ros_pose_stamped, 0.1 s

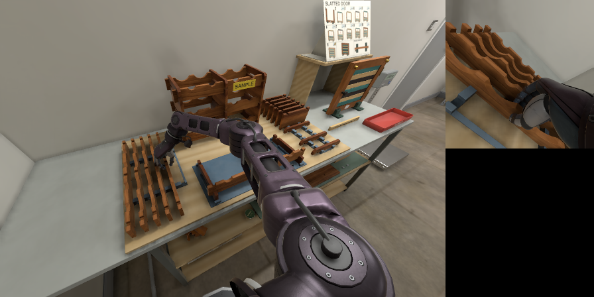R 595 -179 861, 0 0 -100, 26 96 1, 16, tips 12 25 105, 20 53 105, 5 53 105, -8 34 55, -18 33 50. Base. Head -42 42. Camera 114 -58 1350, 55 -49 -67, -66 -75 0
pose: {position: {x: 0.5949, y: -0.1793, z: 0.8613}, orientation: {x: 0.133, y: 0.991, z: 0.002, w: 0.001}}
gripper: {position: 0.0156}
thumb: {thumb_x: 0.0125, thumb_y: 0.0252, thumb_z: 0.1047}
index: {index_x: 0.0196, index_y: 0.0535, index_z: 0.1052}
middle: {middle_x: 0.0050, middle_y: 0.0533, middle_z: 0.1054}
ring: {ring_x: -0.0083, ring_y: 0.0340, ring_z: 0.0554}
little: {little_x: -0.0176, little_y: 0.0327, little_z: 0.0499}
base: {forward: 0.0000, left: 0.0000, turn_left: 0.000}
head: {pan: -0.727, tilt: 0.734}

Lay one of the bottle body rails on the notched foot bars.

pose: {position: {x: 0.5943, y: -0.1789, z: 0.8576}, orientation: {x: 0.132, y: 0.991, z: 0.002, w: 0.001}}
gripper: {position: 0.0158}
thumb: {thumb_x: 0.0123, thumb_y: 0.0247, thumb_z: 0.1040}
index: {index_x: 0.0196, index_y: 0.0537, index_z: 0.1059}
middle: {middle_x: 0.0051, middle_y: 0.0541, middle_z: 0.1048}
ring: {ring_x: -0.0084, ring_y: 0.0341, ring_z: 0.0555}
little: {little_x: -0.0174, little_y: 0.0328, little_z: 0.0498}
